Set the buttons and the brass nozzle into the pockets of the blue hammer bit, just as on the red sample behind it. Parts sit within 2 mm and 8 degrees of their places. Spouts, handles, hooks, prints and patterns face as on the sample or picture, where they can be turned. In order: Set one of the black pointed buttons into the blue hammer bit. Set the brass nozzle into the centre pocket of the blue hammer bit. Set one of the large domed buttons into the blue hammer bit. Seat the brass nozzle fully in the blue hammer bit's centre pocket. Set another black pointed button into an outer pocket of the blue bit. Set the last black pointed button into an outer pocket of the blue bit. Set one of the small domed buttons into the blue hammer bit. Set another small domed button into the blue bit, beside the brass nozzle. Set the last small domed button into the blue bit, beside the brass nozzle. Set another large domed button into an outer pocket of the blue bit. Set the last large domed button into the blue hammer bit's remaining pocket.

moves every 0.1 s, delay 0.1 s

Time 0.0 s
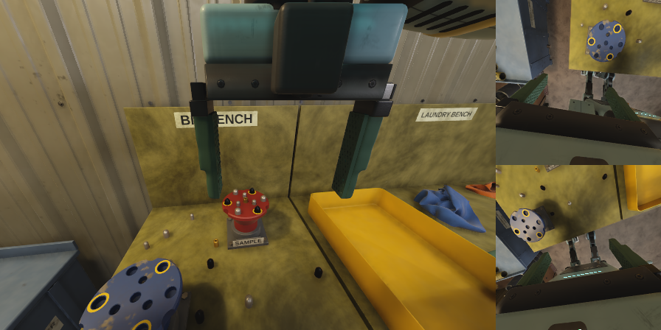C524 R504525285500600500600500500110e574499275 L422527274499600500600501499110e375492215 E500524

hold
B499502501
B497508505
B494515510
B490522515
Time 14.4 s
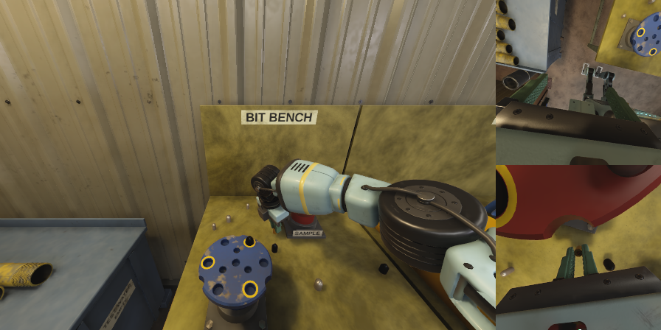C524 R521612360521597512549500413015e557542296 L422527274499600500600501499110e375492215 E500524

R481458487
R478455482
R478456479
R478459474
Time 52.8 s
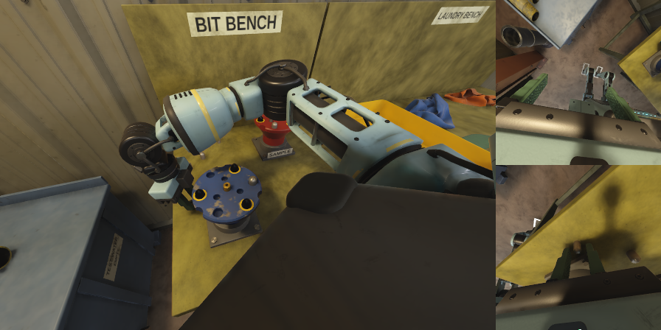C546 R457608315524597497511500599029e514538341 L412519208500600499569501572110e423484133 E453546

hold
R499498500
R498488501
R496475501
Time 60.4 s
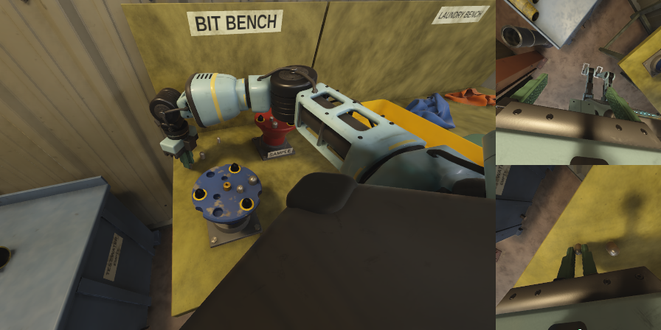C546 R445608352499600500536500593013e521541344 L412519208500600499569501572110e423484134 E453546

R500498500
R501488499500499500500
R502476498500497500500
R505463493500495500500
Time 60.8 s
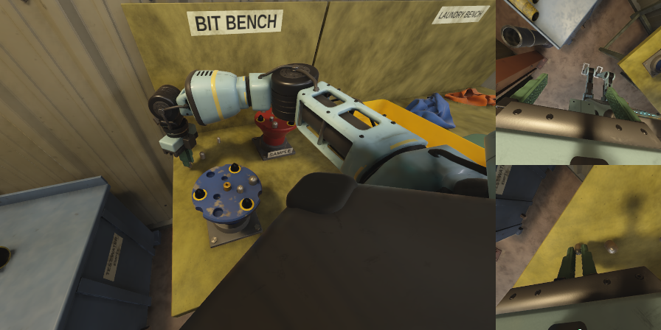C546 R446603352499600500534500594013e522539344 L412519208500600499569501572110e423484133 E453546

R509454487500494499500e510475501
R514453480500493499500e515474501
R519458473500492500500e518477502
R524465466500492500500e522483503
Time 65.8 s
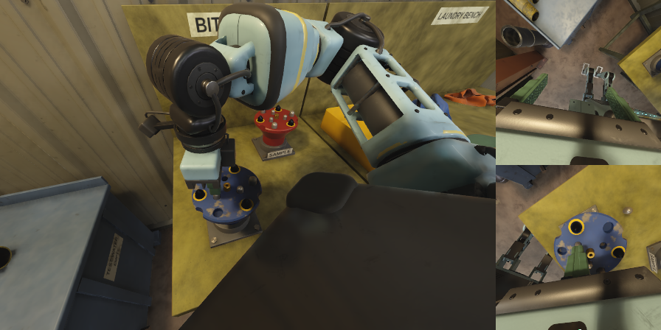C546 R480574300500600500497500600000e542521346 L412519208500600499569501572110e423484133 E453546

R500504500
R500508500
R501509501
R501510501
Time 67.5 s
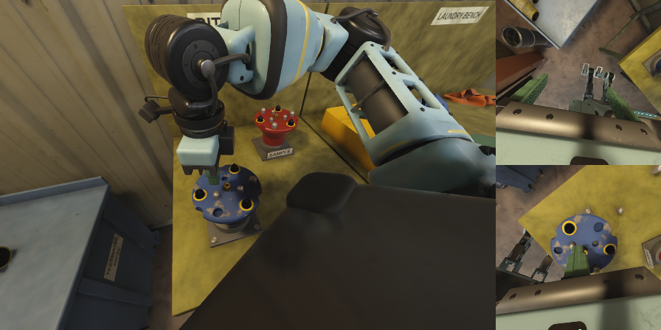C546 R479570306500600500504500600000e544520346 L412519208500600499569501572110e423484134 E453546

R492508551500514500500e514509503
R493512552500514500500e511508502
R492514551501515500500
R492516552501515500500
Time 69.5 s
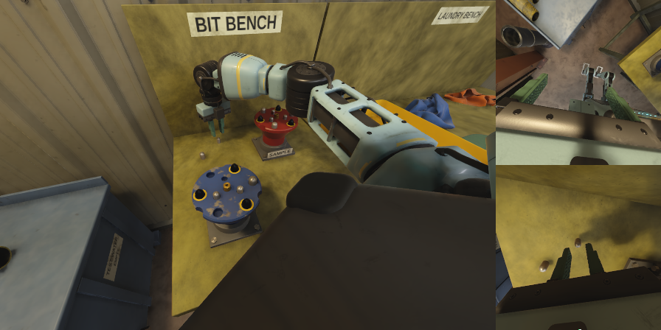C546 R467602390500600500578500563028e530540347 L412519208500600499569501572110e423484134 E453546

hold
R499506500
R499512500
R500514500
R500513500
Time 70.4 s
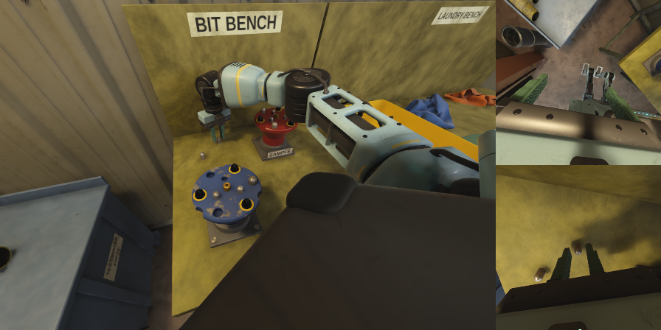C546 R466609390500600500578500563028e529544347 L412519208500600499569501572110e423484133 E453546

R500500500500500500472
hold
hold
hold
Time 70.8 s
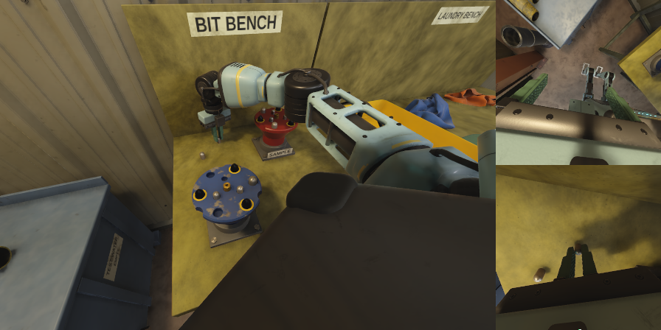C546 R466609390500600500578500563013e529544347 L412519208500600499569501572110e423484134 E453546

R500498499
R500490497
R501479493
R504469482
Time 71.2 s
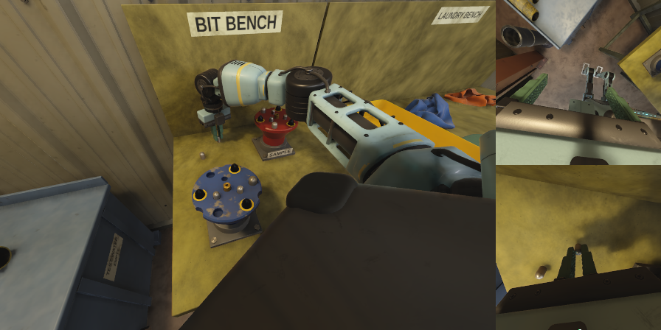C546 R466606389500600500578500563013e530543347 L412519208500600499569501572110e423484133 E453546

R507464471
R510466462
R511470457e527482501
R511473454e525484500
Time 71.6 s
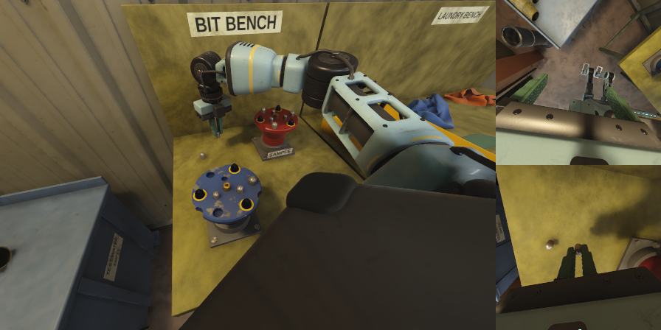C546 R470590373500600501578500563013e543534348 L412519208500600499569501572110e423484133 E453546

R511475453e521486499
R510477453
R511478451
R511480450
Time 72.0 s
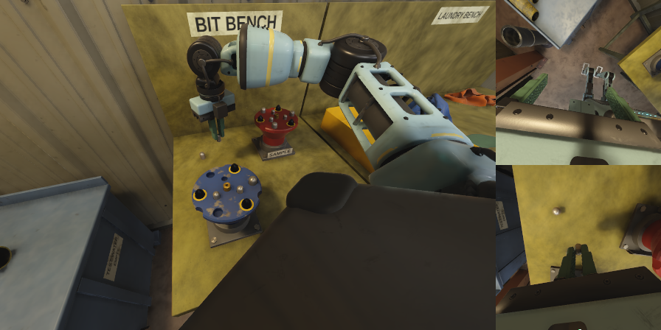C546 R474581355500600501578500563013e549529348 L412519208500600499569501572110e423484133 E453546

R511482450
R510483449
R511485449e504487497
R511487449
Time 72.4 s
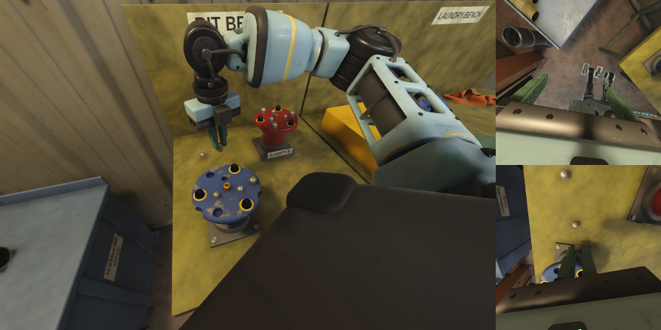C546 R479573334500600501578500563013e553526347 L412519208500600499569501572110e423484133 E453546

R510490451
R508497460
R505503471
R503506485
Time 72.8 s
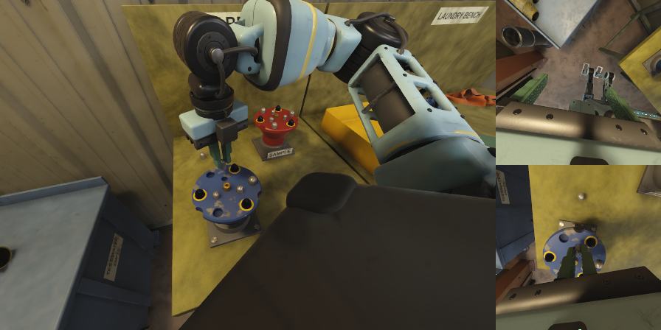C546 R483570316500600501578499563013e553521346 L412519208500600499569501572110e423484134 E453546

R501506495
R500504499
R499502500
hold
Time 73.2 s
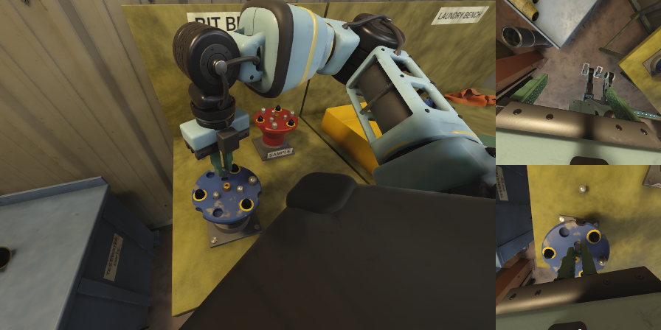C546 R483572313500600500578500563013e552522346 L412519208500600499569501572110e423484133 E453546

hold
R500500500
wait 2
R500504500
R500508500
R500509500
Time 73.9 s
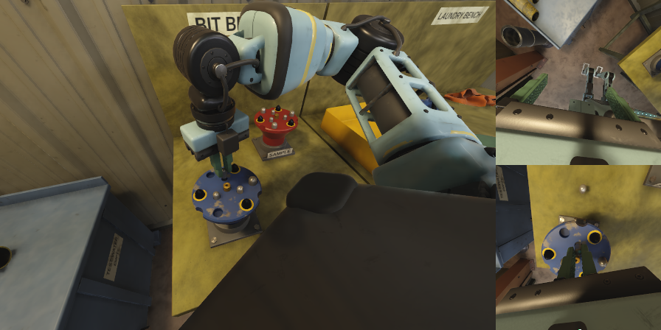C546 R483574313500600500578500563013e551522346 L412519208500600499569501572110e423484134 E453546

R500509500e502501501
R501511500e501501500
R501513500
R501515501
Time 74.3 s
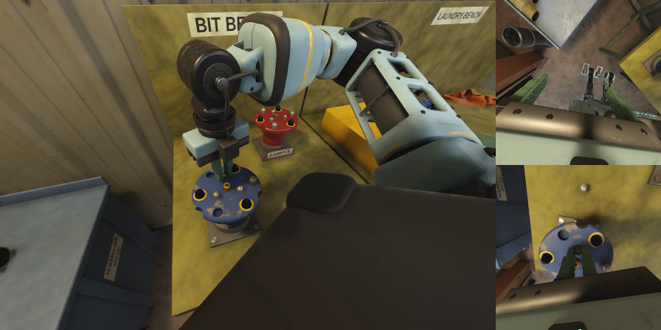C546 R483577313500600500578500563013e552523347 L412519208500600499569501572110e423484134 E453546

R502515501
R502513501
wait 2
R501507500
R500502500500500500510
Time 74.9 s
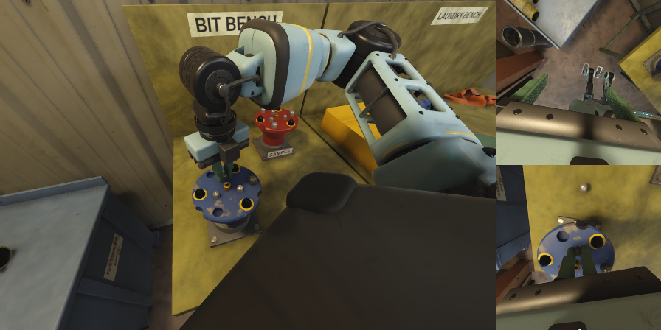C546 R483579313500600500578500563013e552524347 L412519208500600499569501572110e423484134 E453546

R500501500500500500508
hold
hold
R500500500
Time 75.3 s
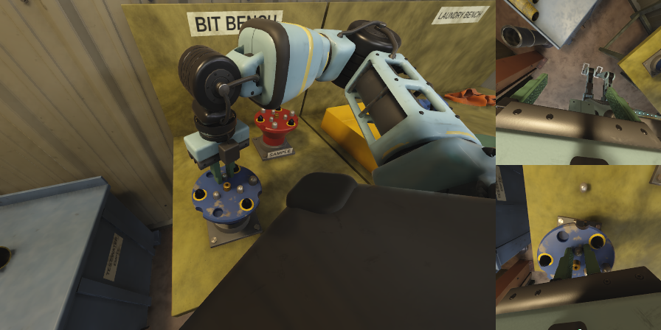C546 R483578313500600500578500563021e551524347 L412519208500600499569501572110e423484134 E453546

R500492501
R499484504499500499500
R495484515498500499500
R490492527498500498512e499499500
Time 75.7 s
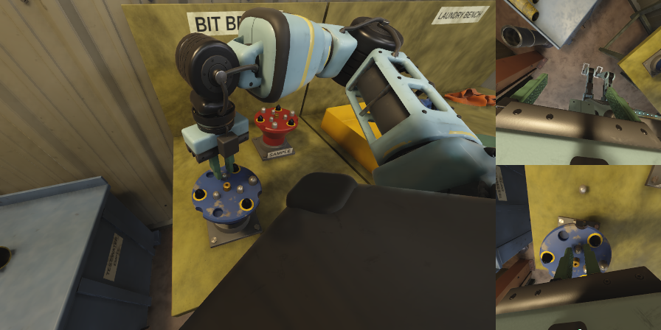C546 R482574316501600499578500563021e552523347 L412519208500600499569501572110e423484134 E453546

R487505537497500497500e496503501
R485516541497500497500
R486528539497500497500
R487536533497500498500
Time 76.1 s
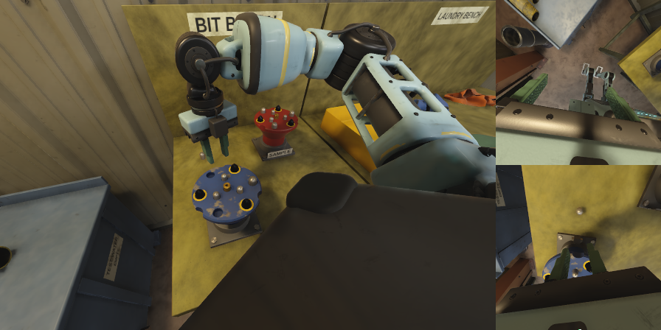C546 R476580332505600494578500563033e549527348 L412519208500600499569501572110e423484133 E453546

R490542524497500498500
R493542516497500498500
R496536508
R498527504500500499500e495508501
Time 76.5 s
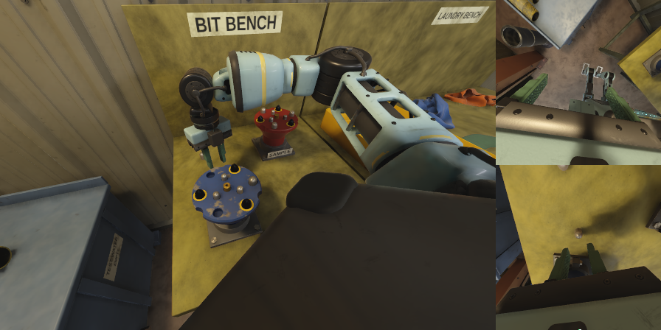C546 R473595339508599489578500563033e545534349 L412519208500600499569501572110e423484133 E453546

R499516501
R500507500500500500500
R500503499
R500502500
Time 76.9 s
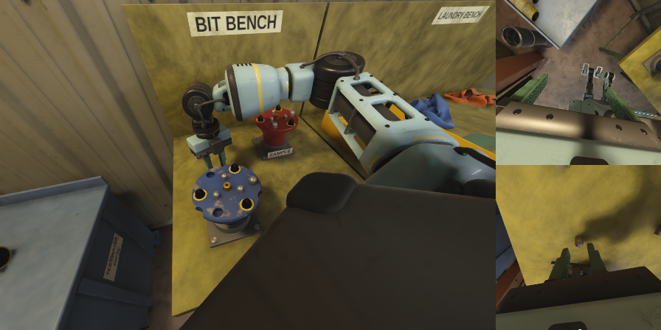C546 R473601340509599489578500563033e544536349 L412519208500600499569501572110e423484134 E453546

hold
hold
hold
R501505500
R503511500
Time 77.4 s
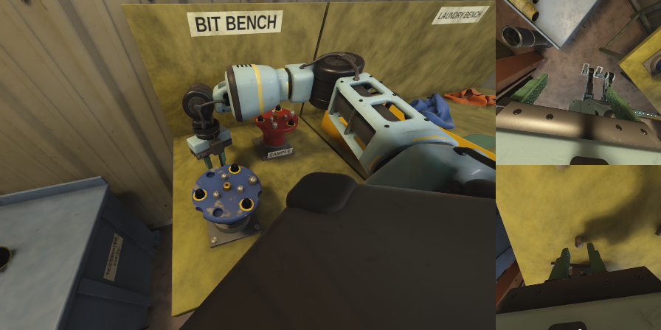C546 R473602340509599489578500563033e544536349 L412519208500600499569501572110e423484134 E453546

R503514500
R501513500
R501510499
R501507499
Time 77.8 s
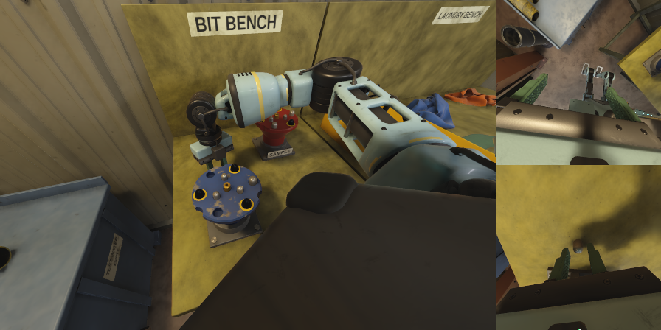C546 R474607340509599489578500563033e544539349 L412519208500600499569501572110e423484133 E453546

R500503500
hold
hold
R500500500500500500467
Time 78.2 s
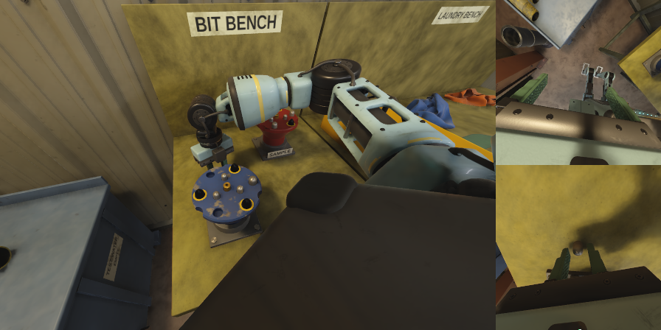C546 R474608340509599489578500563033e544540349 L412519208500600499569501572110e423484133 E453546

hold
hold
hold
R500498500
R500489500
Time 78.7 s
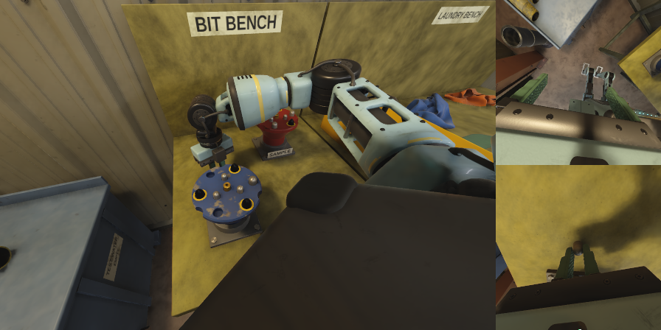C546 R474608340509599489578500563018e544540349 L412519208500600499569501572110e423484133 E453546

R500477499
R501463497
R501453493e503478498 Le500499500
R502449488e504476497
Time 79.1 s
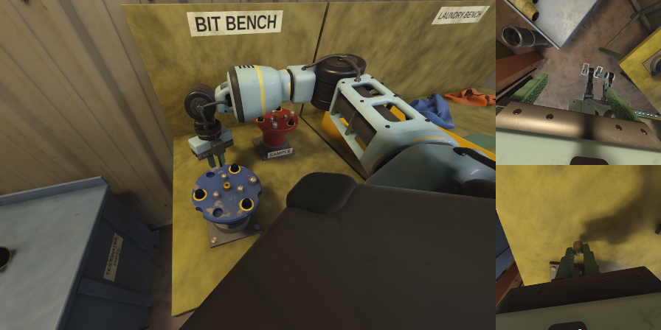C546 R474599339509599489578500563018e545536349 L412519208500600499569501572110e423484133 E453546

R503450483e502477496
R505454476e502479496
R505457469e501481496
R506465462e498481495
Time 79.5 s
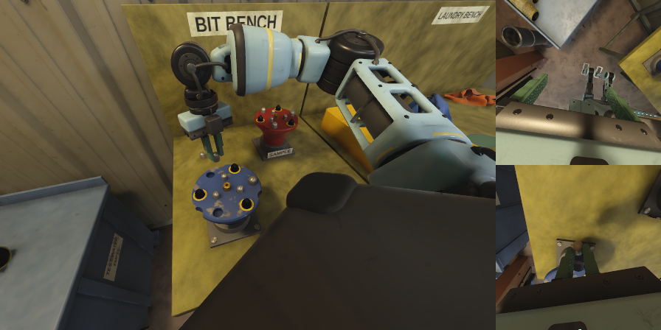C546 R475578332508599490578500563018e547526347 L412519208500600499569501572110e423484133 E453546

R508475455
R509485451
R509493449
R508502449e488490496
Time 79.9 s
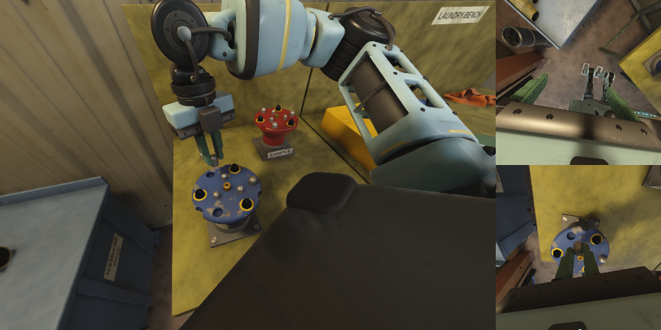C546 R478566314509599490578500563018e545519345 L412519208500600499569501572110e423484134 E453546

R507508451e486491496
R506511461e486495497
R504512474e489498498
R502510487
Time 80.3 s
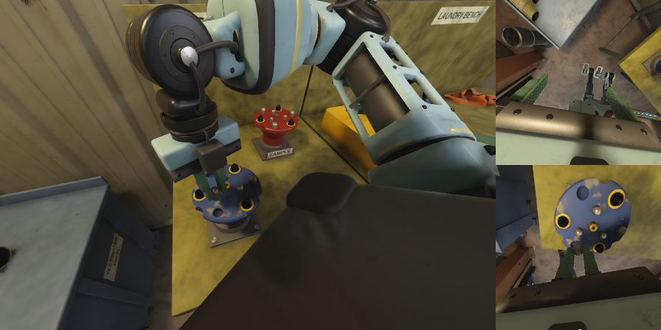C546 R482569293509599490578499563018e538516344 L412519208500600499569501572110e423484134 E453546

R500507496
R500504500
R500502500
R500501500
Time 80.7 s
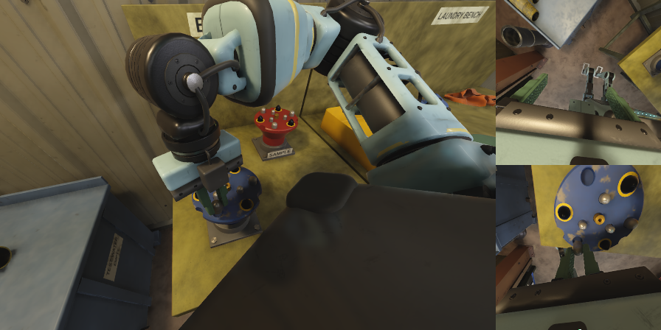C546 R482572290509599490578500563018e537516344 L412519208500600499569501572110e423484133 E453546

hold
hold
hold
R499503501
R499507501
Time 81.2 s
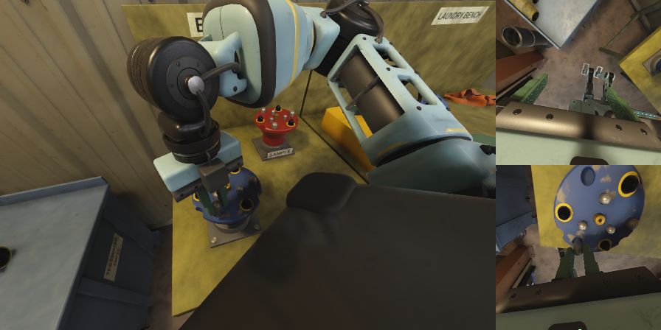C546 R482573290509599490578500563018e537517344 L412519208500600499569501572110e423484133 E453546

R499509501
R500509500
R500510500
R501512500
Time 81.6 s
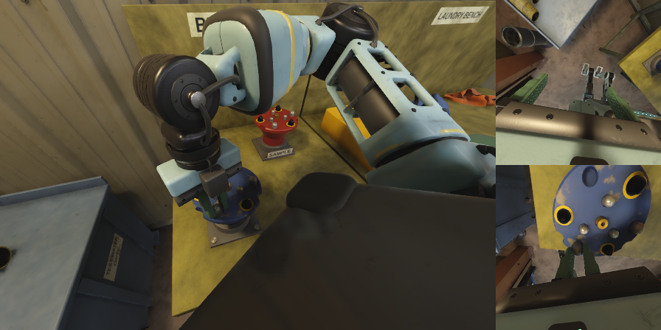C546 R482576291509599490578500563018e537519344 L412519208500600499569501572110e423484133 E453546

R501514501
R501514502
R501513502
hold
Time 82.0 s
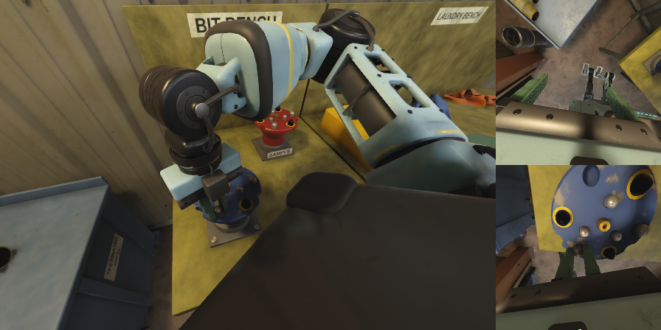C546 R482579291508599490578500563018e537520345 L412519208500600499569501572110e423484134 E453546

hold
R501506501
R500502500499500499510
R500501500499500499508
hold
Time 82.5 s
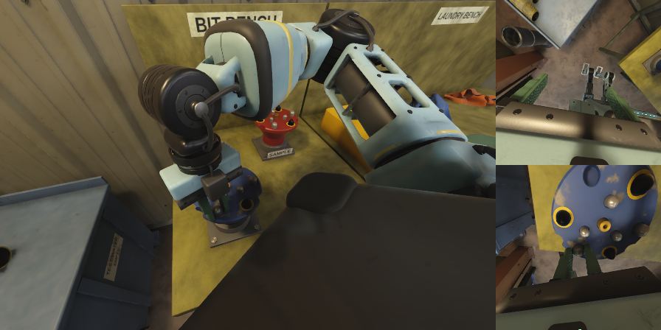C546 R482578291508599489578500563027e537520345 L412519208500600499569501572110e423484134 E453546

hold
R501499500
R500489501500500500500e503492498
R498479504e505488497
R494478517501500501500e509492499
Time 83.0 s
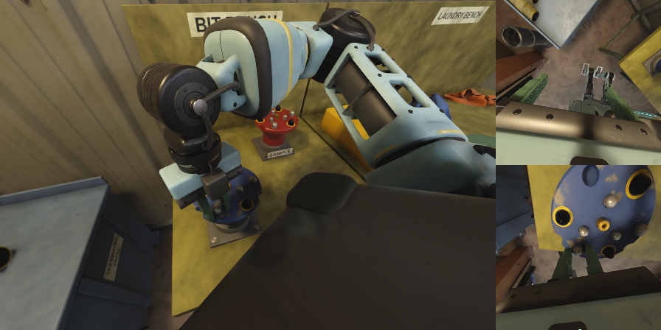C546 R482575291509599489578500563026e538518344 L412519208500600499569501572110e423484133 E453546

R489484531502500501507e510500502
R485495542502500501500e509504503
R482505548502500501500
R481512551502500502500
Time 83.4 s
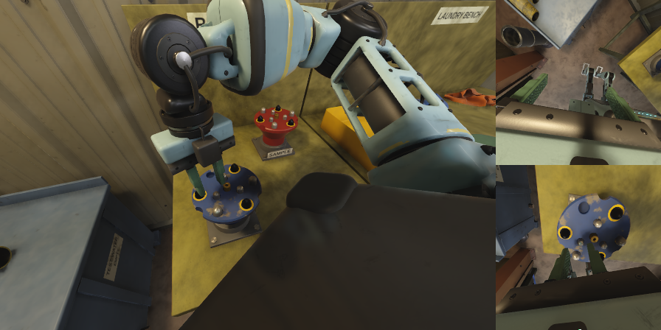C546 R478570303507599491578500563033e540518345 L412519208500600499569501572110e423484134 E453546

R481517551502500502500
R482519550502500502500e498512503
R482521549503500502500e496510502
R482522548503500502500
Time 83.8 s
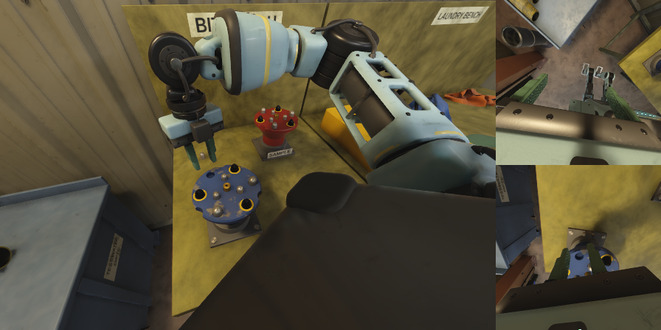C546 R469578327505600493578501563033e541525347 L412519208500600499569501572110e423484133 E453546

R482524547503500502500
R482524546
R482526546503500502500
R482527545503500502500
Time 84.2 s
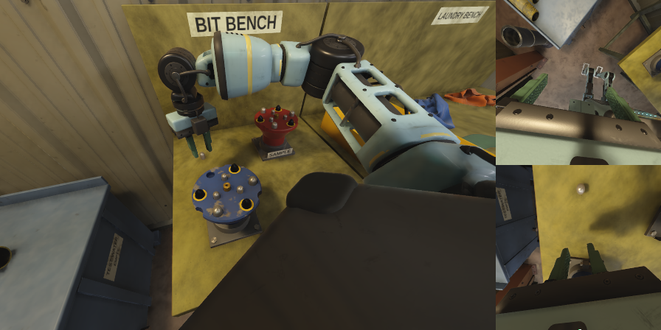C546 R461587347503600496578500563033e536531347 L412519208500600499569501572110e423484133 E453546

R483527542503500502500e482512498
R486524534
R490520524
R494515512501500501500
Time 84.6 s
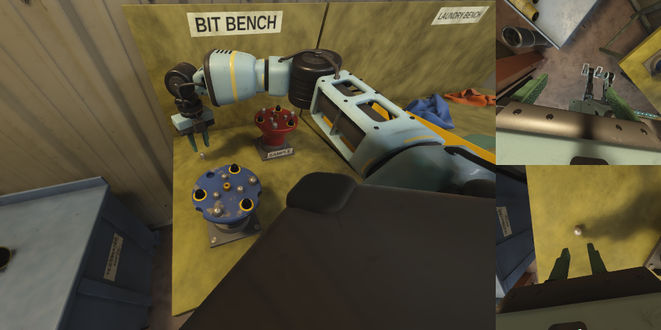C546 R456597362501600499578500563033e530535347 L412519208500600499569501572110e423484133 E453546

R497509505
R499504501
hold
hold
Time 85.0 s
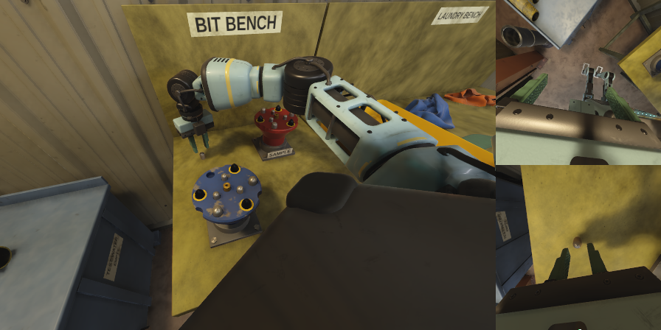C546 R454602366500600500578500563033e528538346 L412519208500600499569501572110e423484134 E453546

hold
R499506500
R498512500
R499515500
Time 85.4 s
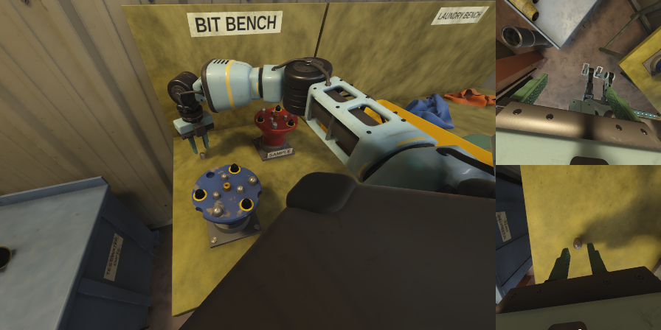C546 R454604366500600500578500563033e527539346 L412519208500600499569501572110e423484134 E453546

R499513500
R499510500
R500507500
hold
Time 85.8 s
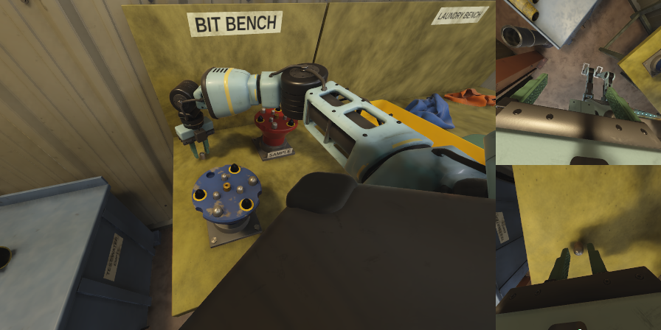C546 R454608366500600500578500563033e527541346 L412519208500600499569501572110e423484133 E453546

R500501500
R500500500500500500467
hold
hold
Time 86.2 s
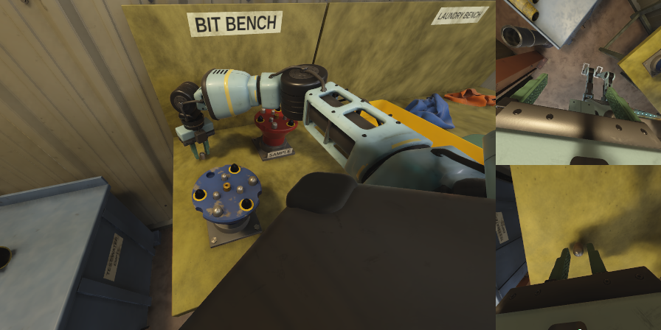C546 R454609366500600500578500563025e527541346 L412519208500600499569501572110e423484133 E453546

hold
R500498499
R501490496
R503479492
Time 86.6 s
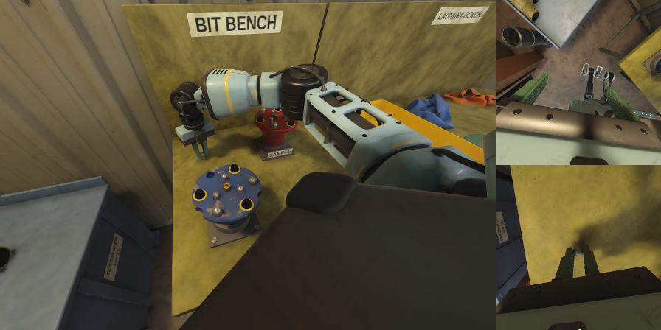C546 R454608365500600500578500563018e527541346 L412519208500600499569501572110e423484133 E453546

R508469482
R512463472
R515462465e521477501
R516465461
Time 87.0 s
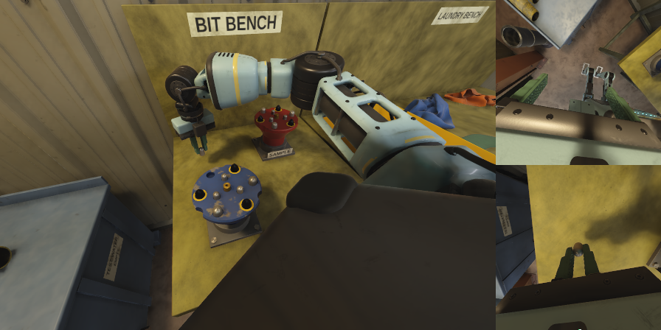C546 R459593354500600500578500563018e535533347 L412519208500600499569501572110e423484133 E453546

R517467459
R517469458
R517470457
R518472456e511483497
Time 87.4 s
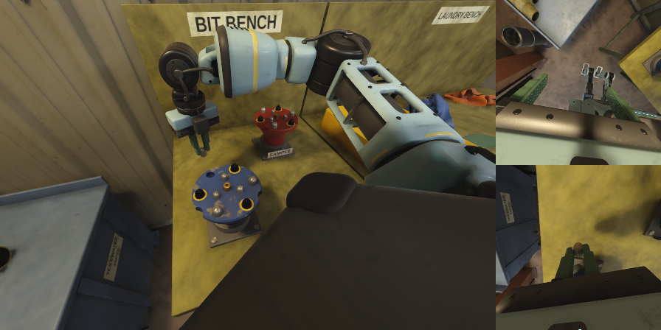C546 R465581339500600500578500563018e540527347 L412519208500600499569501572110e423484133 E453546

R518474456
R517478457
R514488465
R510498475
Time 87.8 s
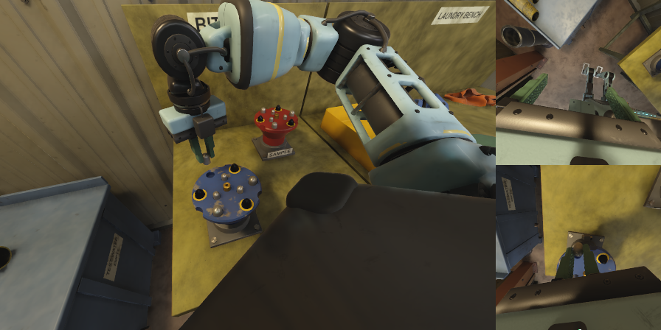C546 R472571321500600500578500563018e544521346 L412519208500600499569501572110e423484134 E453546

R505503487
R501504496
R500504499
hold
